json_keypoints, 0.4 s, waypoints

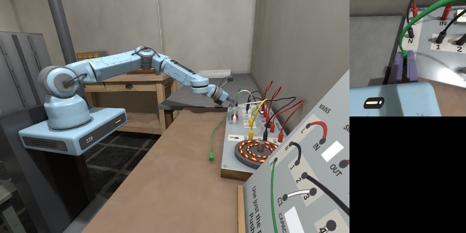R 706 368 54, 84 28 -47, 32 -95 -1, 11. Base. Camera 693 -494 304, -31 88 -35, 95 31 -7
{"arm": {"points": [605.9, 334.0, 110.1, 701.7, 382.3, 54.1, 711.3, 353.3, 54.0]}, "base": [0.0, 0.0, 0.000]}

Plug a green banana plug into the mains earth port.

{"arm": {"points": [606.5, 335.4, 100.0, 703.3, 378.3, 42.6, 709.6, 359.3, 42.5]}, "base": [0.0, -0.1, 0.000]}
